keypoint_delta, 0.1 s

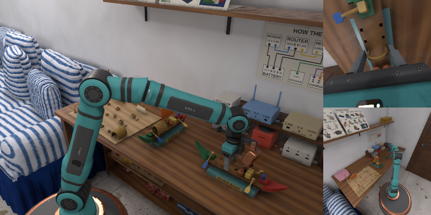R 293 755 869, 1 100 0, 65 -1 76, 58. Base. Camera 1609, 0 48 88, 100 1 0

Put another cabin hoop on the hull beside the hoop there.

R500492500 B500500500
